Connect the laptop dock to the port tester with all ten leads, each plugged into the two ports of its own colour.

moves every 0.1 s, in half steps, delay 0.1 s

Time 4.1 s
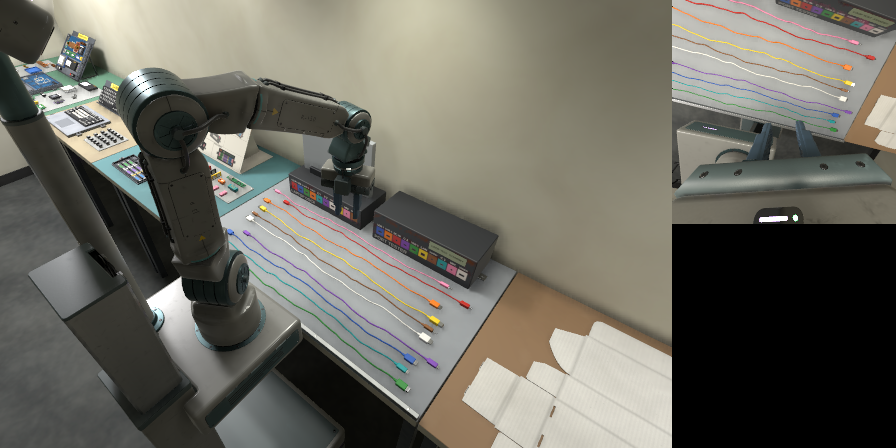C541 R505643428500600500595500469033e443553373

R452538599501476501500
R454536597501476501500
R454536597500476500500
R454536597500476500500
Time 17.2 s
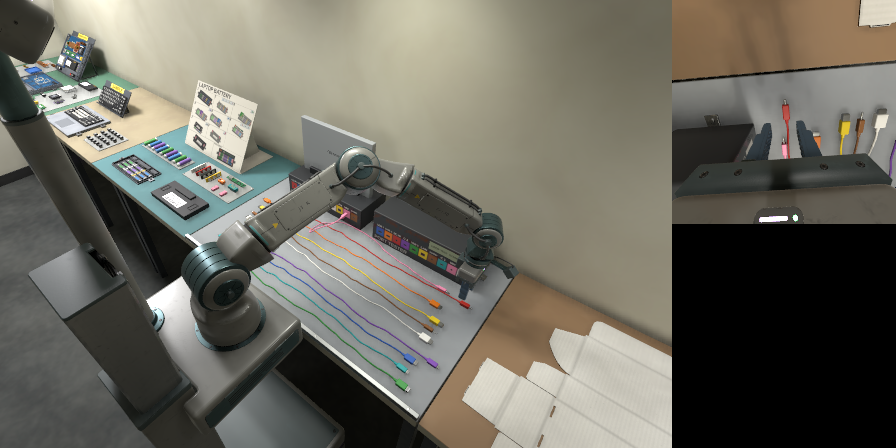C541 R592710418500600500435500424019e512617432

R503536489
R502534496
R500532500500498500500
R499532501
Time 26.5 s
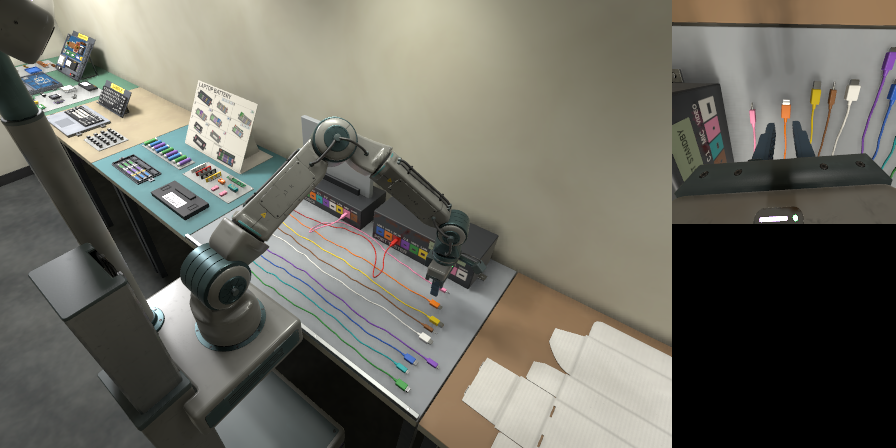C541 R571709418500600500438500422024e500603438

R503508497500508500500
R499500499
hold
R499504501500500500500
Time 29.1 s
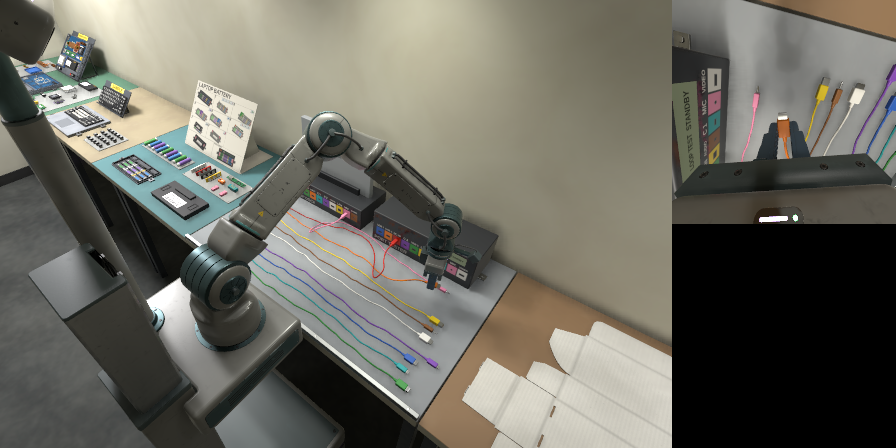C541 R566704425500600500466500406016e494597438

R461492555500458500500e464482517
R461496555501460501500e467482514
R461498555501460501500
R461500555500458500500
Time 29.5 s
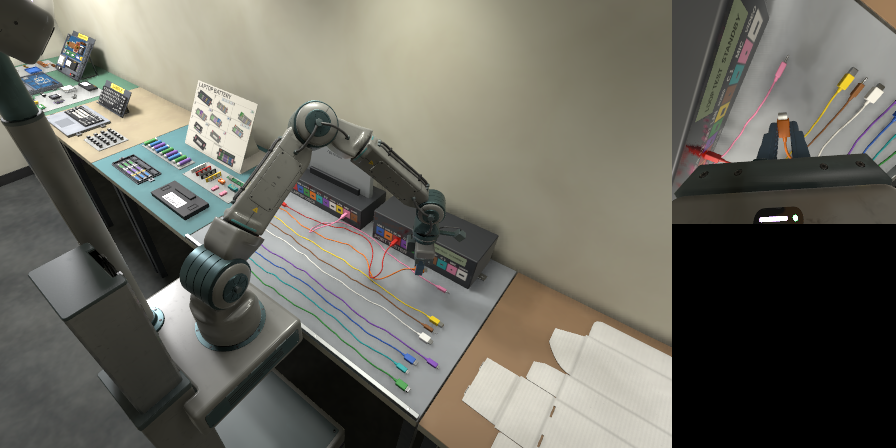C541 R558702436500600500495500400016e487593441

R461500558500458500500
R462500557500460500500
R461500555500460500500
R461500555500460500500
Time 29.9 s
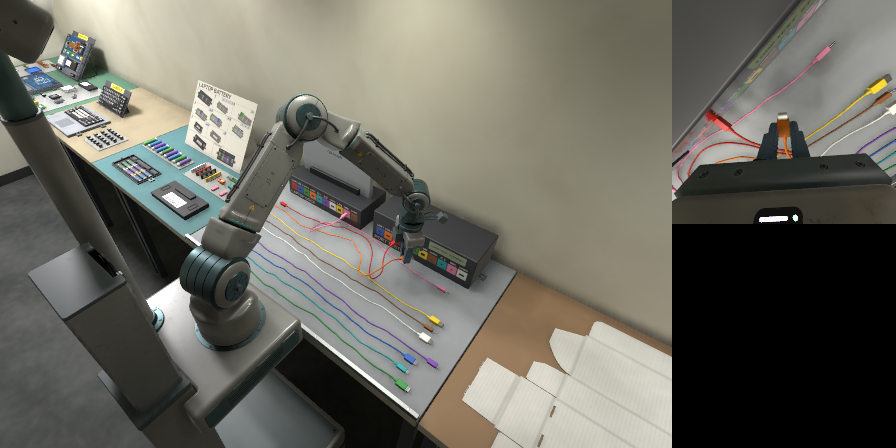C541 R550703447500600500524500403016e481590443

R460500556500458500500
R461500555500458503500
R462502557501458501500
R465506557500460500500e478502515
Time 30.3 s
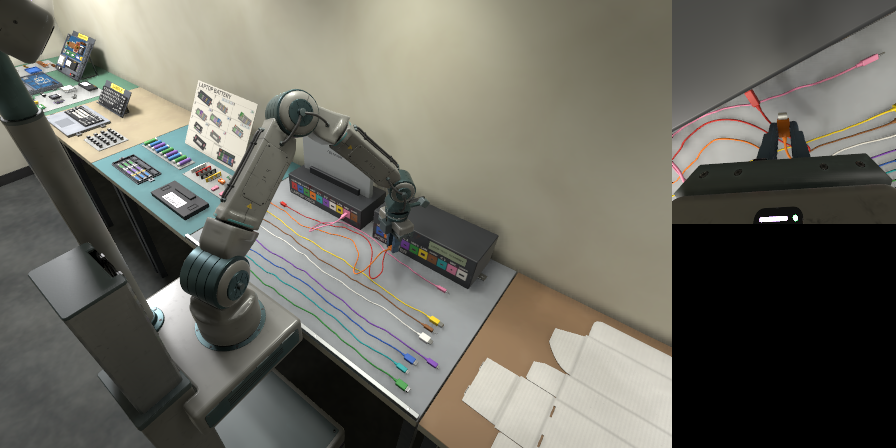C541 R542703459500600500551500414016e476588444

R468518557500460500500e482512519
R475528553500460500500
R487538542500468500500
R500538530500478500500
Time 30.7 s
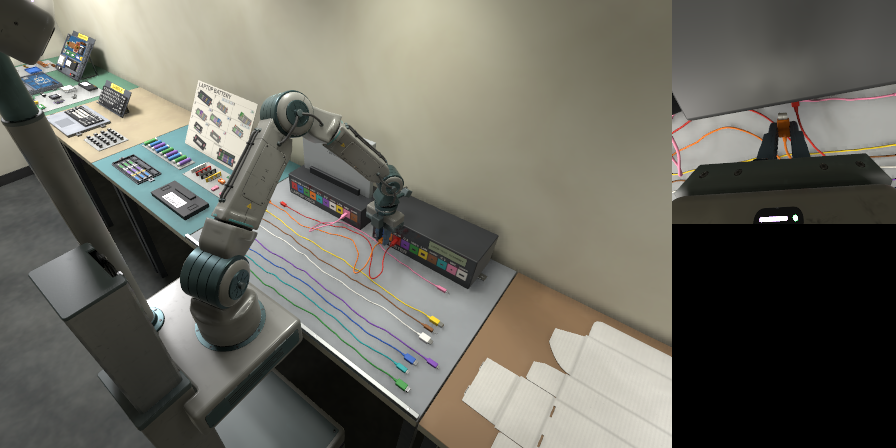C541 R536708469500600500572500431016e474591448

R506528519
R507510510501496501500
R501500504
R501500501501500499500
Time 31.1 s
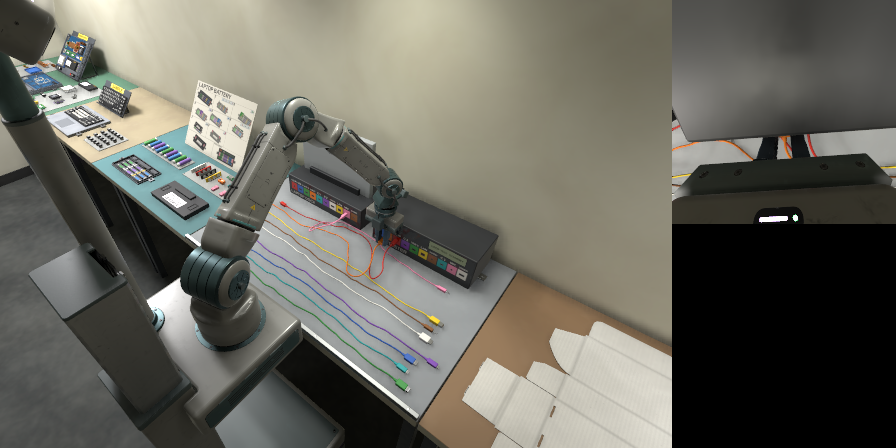C541 R537711472499600500576501435016e476594450

hold
hold
R504498504499500501500
R508498509
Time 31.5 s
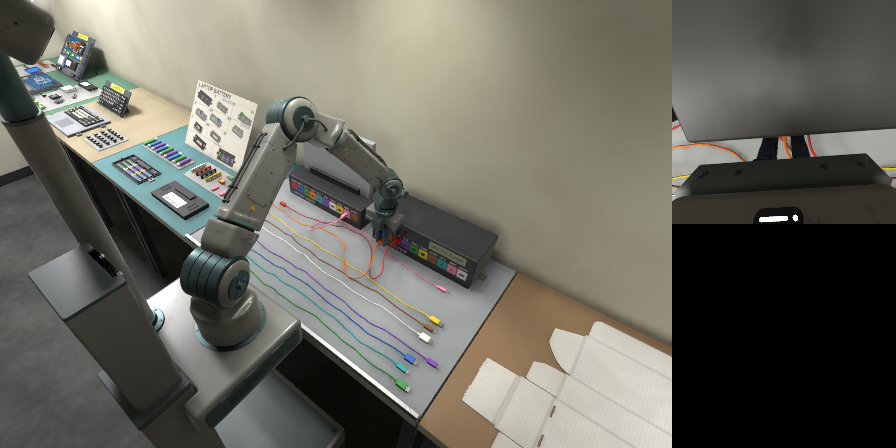C541 R538711472500600500576500435016e476594450

R510500510
R510500510
R516500518
R523500525
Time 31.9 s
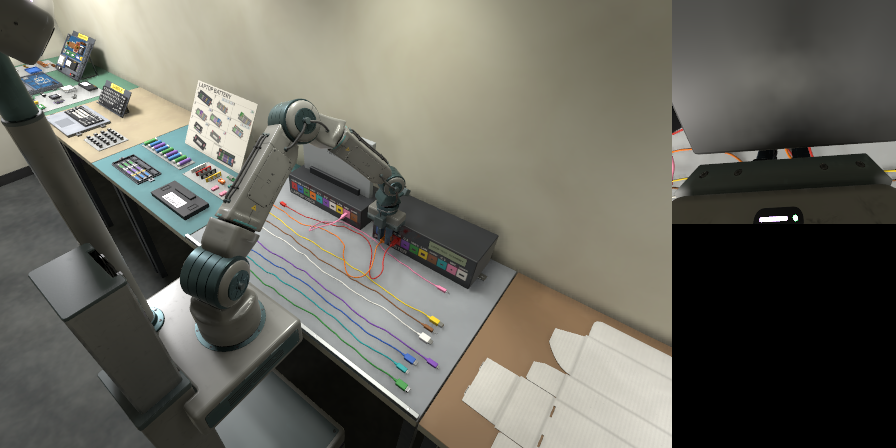C541 R540711475499600499576500435016e477597451

R522500523
hold
R507500507
R499500499
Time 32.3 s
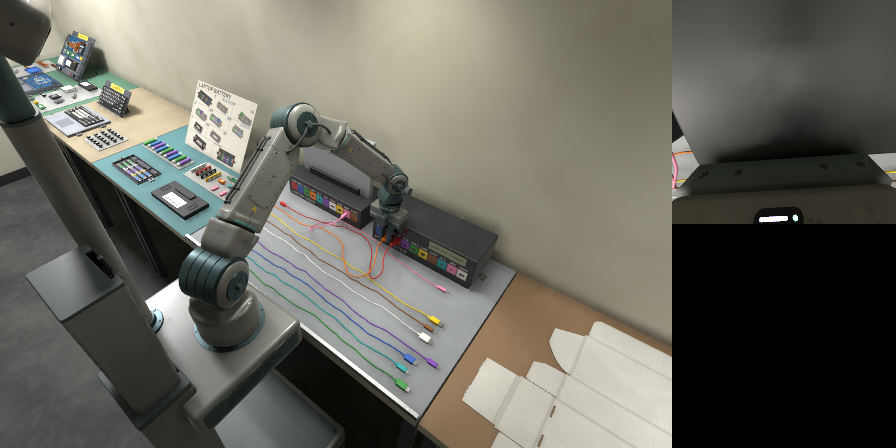C541 R541711476498600499576500435016e478598451

R497500497
R497500497
hold
hold
hold
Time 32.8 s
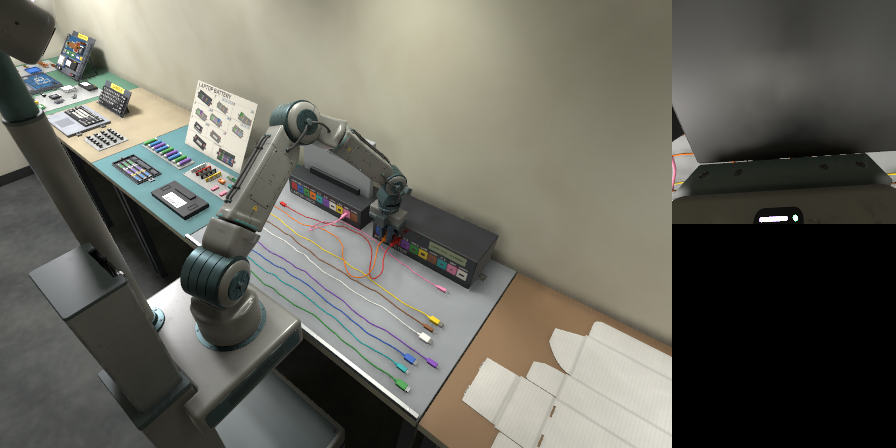C541 R541711476500600500576500435016e478597451

R499500499501500501510
R497500497501500501506
hold
hold
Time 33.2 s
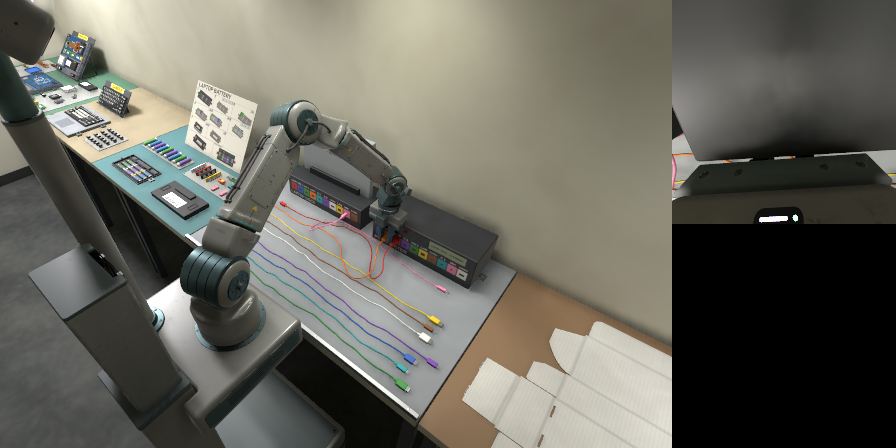C541 R540711475499600501576501435022e478596450

R499488499500502500500
R497466494500508500500
R502454485500518500495
R511456474500530500500e488480492
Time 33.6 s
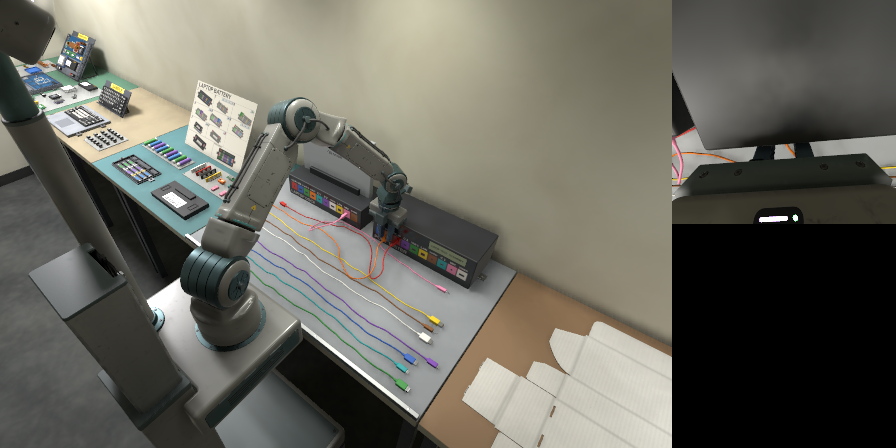C541 R540706474499600501572501431017e476593449

R524470464500538500500
R531484460503540500500
R536496456503540500500
R538500456503540500500
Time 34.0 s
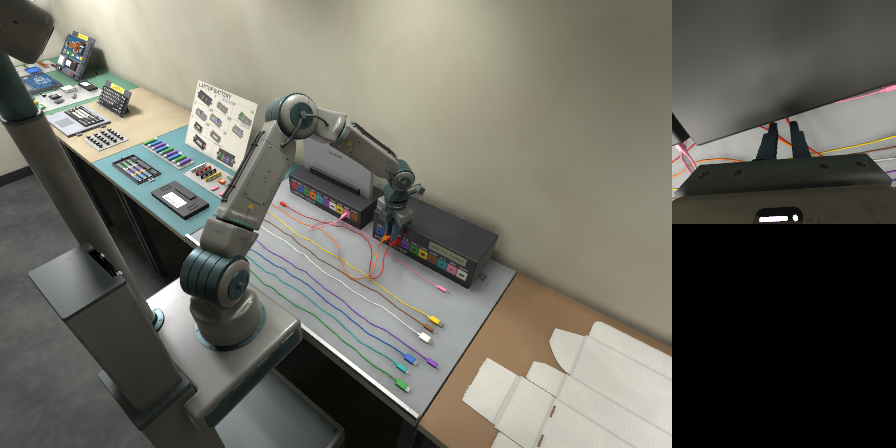C541 R546702466500600502550502414017e478592447

R538502459503538500500
R538502459501538499500
R538502456501540499500
R538502456503540500500
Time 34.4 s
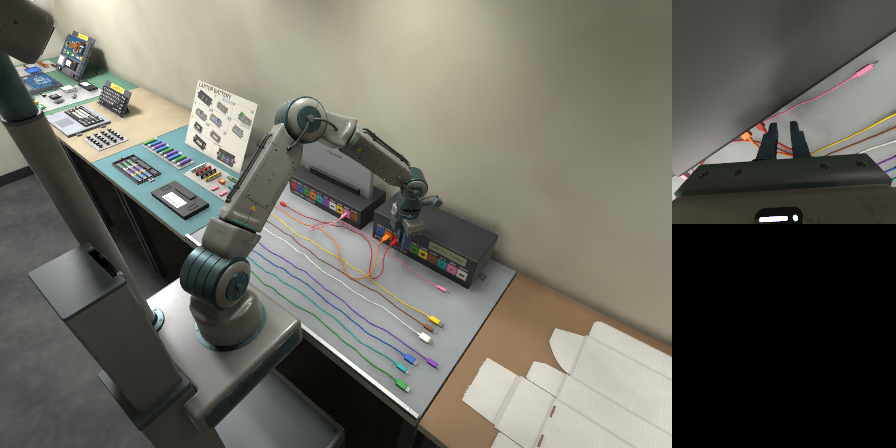C541 R554702458501600504525503403017e482593445

R538502456503540500500
R538502456503538500500e521516497
R536502459501538499500e521516497
R537502458501540499500e524516494
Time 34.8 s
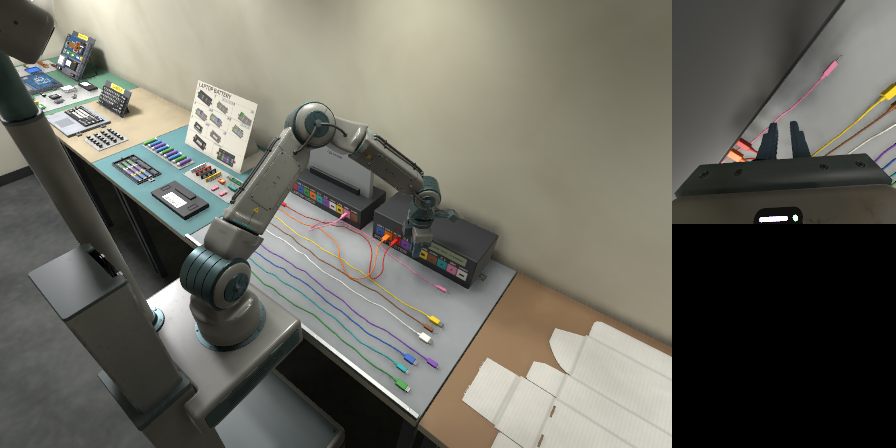C541 R562703449502600505497505400017e487596444

R538500456503540500500
R538502456503540500500
R537504458503538500500
R538506459501538499500
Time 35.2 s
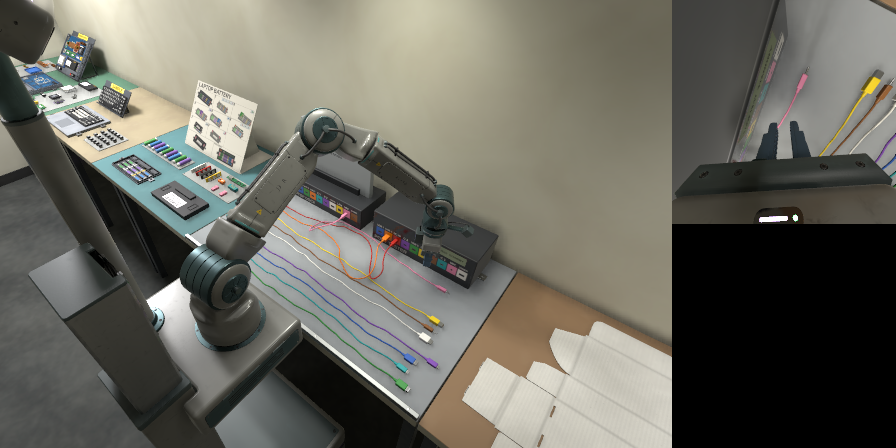C541 R569703440503600506469507405017e493599441

R538508456501540499500
R537514458503540500500
R531522466503538500500
R522534474501536501500
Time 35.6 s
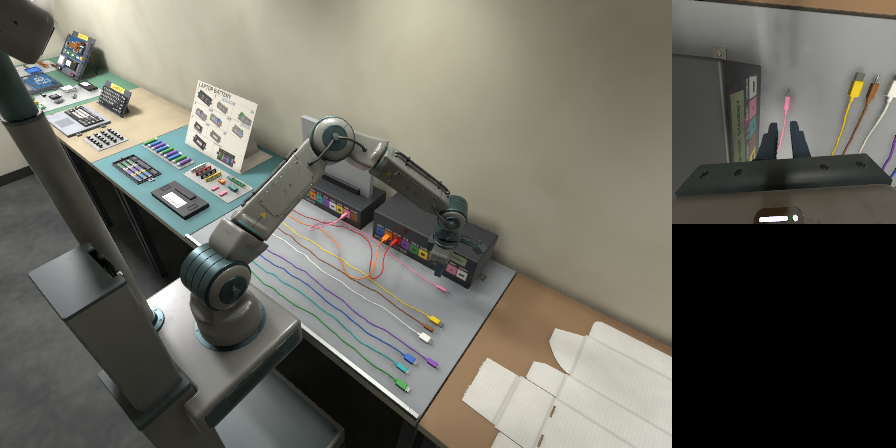C541 R577706432505600507444508417017e499603439

R512530486500526500500
R506516495
R501502499
R500500500500500500500
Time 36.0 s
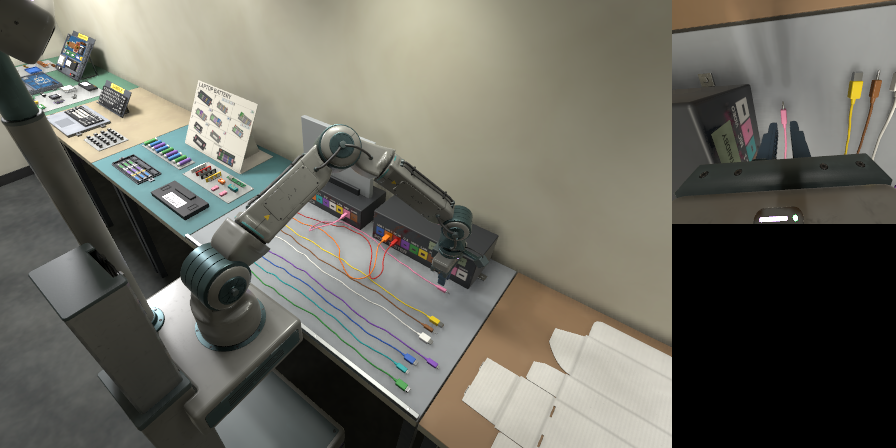C541 R579710430506600506435508424017e501607439

hold
hold
R499518501500502500500
R500536503e507524510
R501548504500502500500
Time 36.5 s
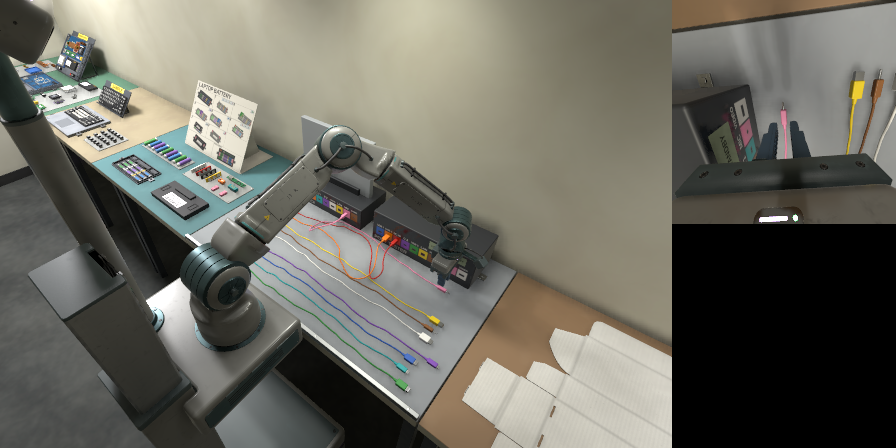C541 R579713430505600506434508425017e502609440

R503546506
R501536504
R501522501
hold
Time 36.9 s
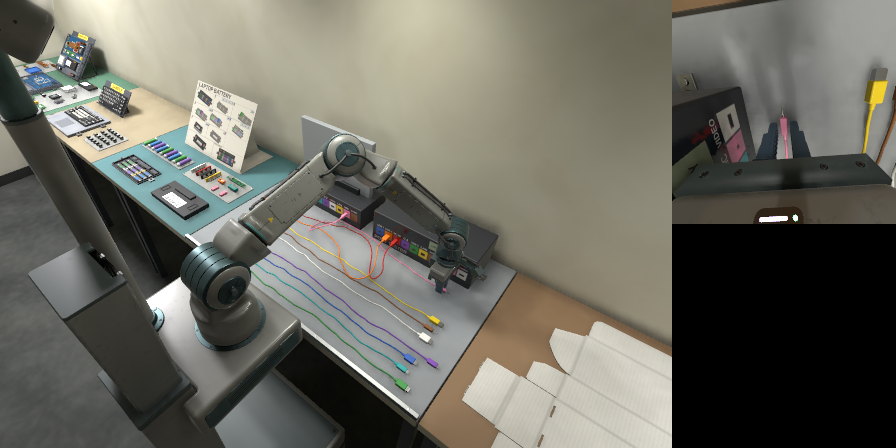C541 R579721431505600506434508425017e504614441

R500502500
R500502500500500500483
hold
hold
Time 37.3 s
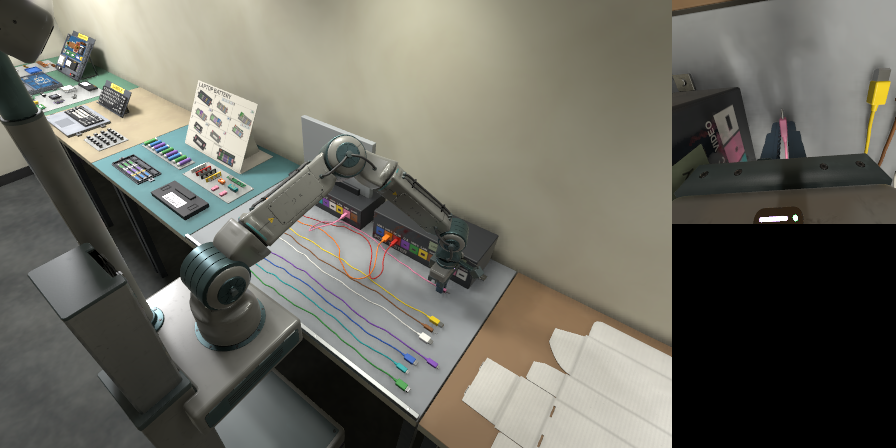C541 R579721431506600506434508425009e504614441

hold
R500500500
R500488500500498500500
R499474499500494500500
R499468499500482500500
R497474497499470499500
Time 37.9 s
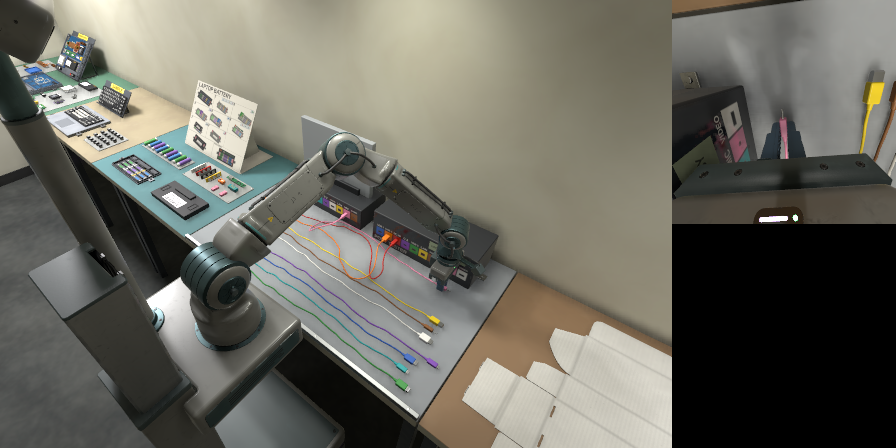C541 R579717431505600507438508422009e503611440

R499480499497462500500
R499482499497460500500
R499480499499460501500
R500478500497460500500e497488494
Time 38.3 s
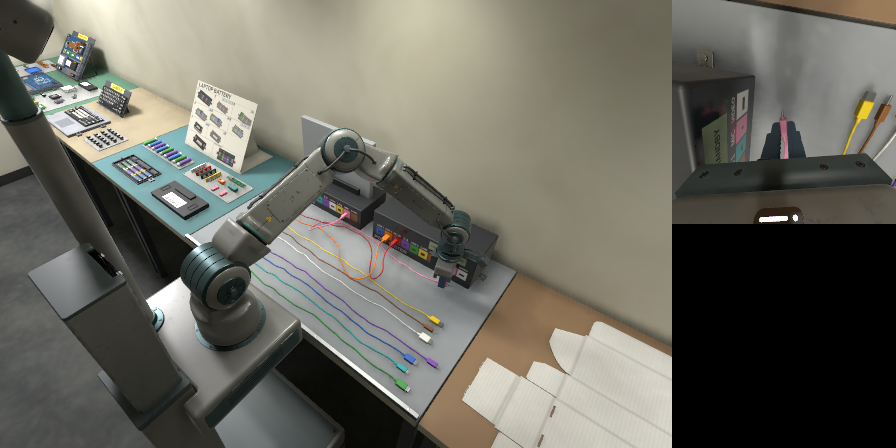C541 R579713430504600506461508408009e503607437

R497480500497460500500e496490496
R497482500497460500500
R499480496497460500500
R500478497497462500500
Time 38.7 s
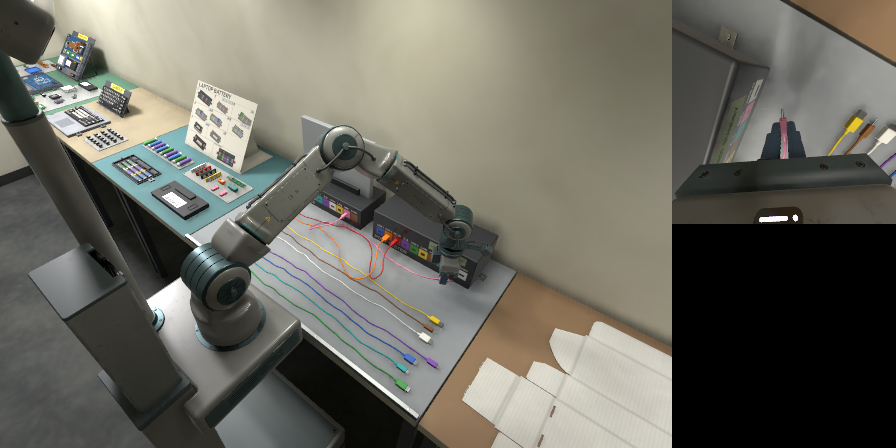C541 R578709430503600505489505401009e502604436

R499480499499462501500
R499480499499460501500
R499480499497460500500
R497482500497462500500
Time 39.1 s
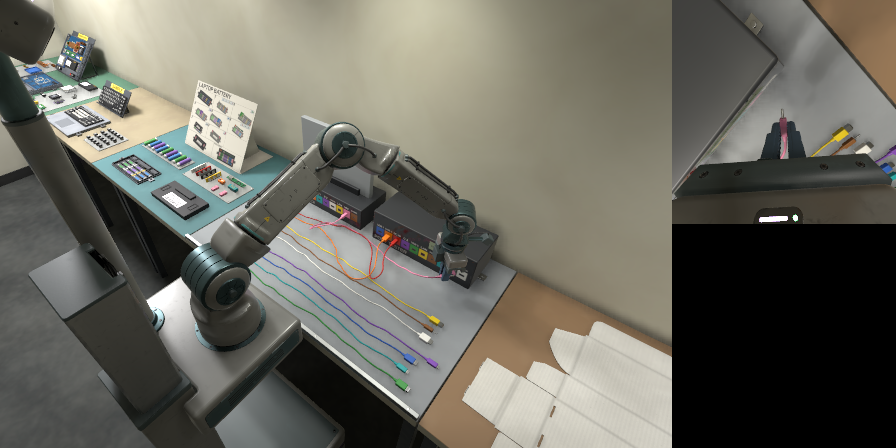C541 R578705430501600504517504402009e502601433

R499484501497462500500
R500492500499460501500
R503502503499460501500e504504499
R504512504497462500500
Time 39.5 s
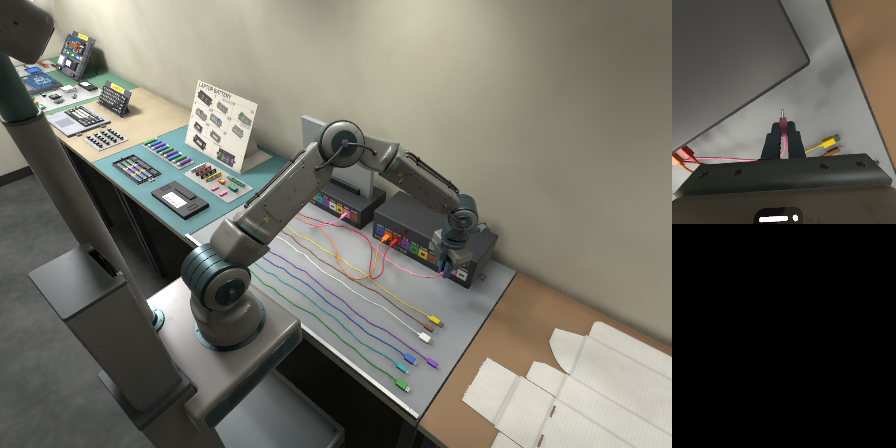C541 R578703430500600503543503410009e503600432

R504518507497462500500
R505518506497460500500
R504518504499460499500
R505518506499462499500
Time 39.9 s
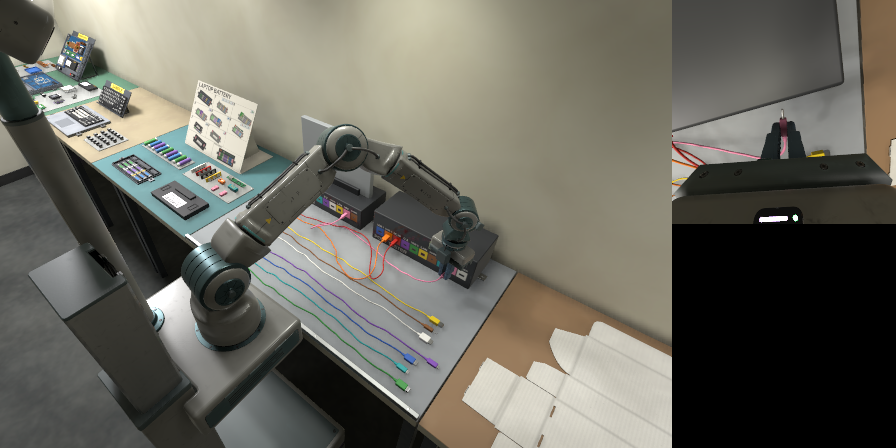C541 R579707432500600501567501425009e504602431

R505522506497474500500
R507522507499486501500
R504516507500494500500
R505504506
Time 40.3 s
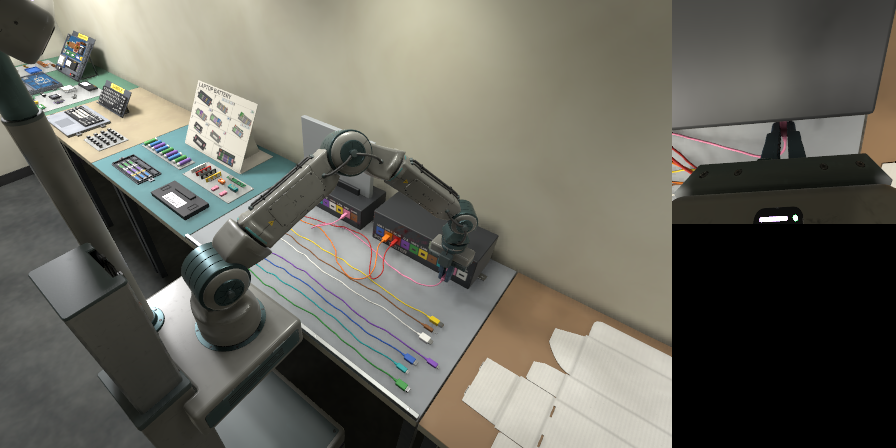C541 R580711433500600500576500435009e506605431

R504500504
hold
hold
hold
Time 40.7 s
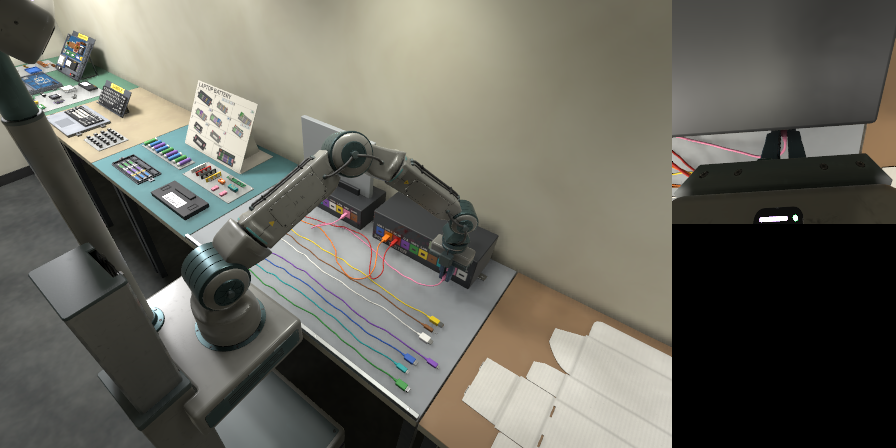C541 R581711434500600500576500435009e506605431

R503500503
R510500507
R511500509
R512500513
R519500523
